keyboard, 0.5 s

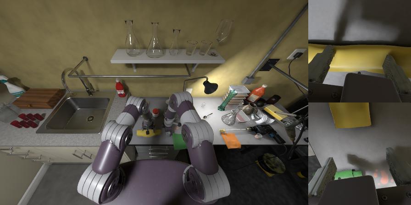R 113 845 422, 0 100 0, -1 0 100, 94. L -51 863 436, 0 100 1, 99 0 -17, 94. Base. Head 0 48. Camera 1695, 0 74 67, 100 0 0

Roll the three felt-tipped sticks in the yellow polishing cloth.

L> w16
